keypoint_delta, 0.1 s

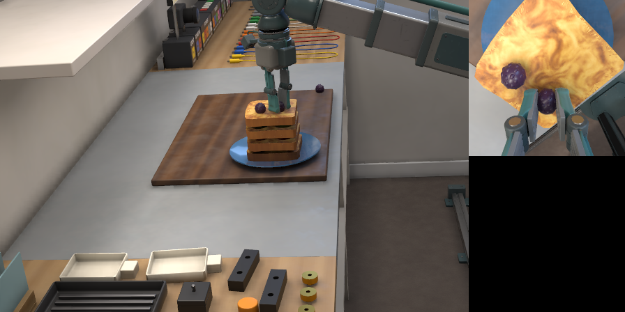R 42 546 1555, 0 100 0, 79 1 62, 17. Base. Camera 1538, -4 39 92, 100 10 0

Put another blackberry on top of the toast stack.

R500500500482499486519500514 B500500500
